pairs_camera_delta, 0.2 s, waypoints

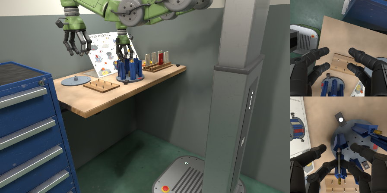R -136 -249 1239, 4 92 39, 78 22 -59, 48, tips 18 -32 147, 18 32 146, -18 8 145, -18 -7 145. L -296 -200 849, 5 92 40, -91 -13 40, 38, tips 18 27 146, 18 -27 146, -18 -26 146, -18 27 147. Base. Camera 1179, -4 -92 -40

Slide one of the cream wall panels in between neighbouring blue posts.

R: position x=+0 y=+5 z=+3 rotation rx=+0.6 ry=+0.0 rz=-0.1 grip=-1 thumb thumb_x=+0 thumb_y=+0 thumb_z=+0 index index_x=+0 index_y=+0 index_z=+0 middle middle_x=+0 middle_y=-2 middle_z=-1 ring ring_x=+0 ring_y=+1 ring_z=-1 | L: position x=+0 y=+0 z=+0 grip=+1 thumb thumb_x=+0 thumb_y=+0 thumb_z=+0 index index_x=+0 index_y=+0 index_z=+0 middle middle_x=+0 middle_y=+0 middle_z=+0 ring ring_x=+0 ring_y=+0 ring_z=+0 | base forward=+0 left=+0 turn_left=+0.0
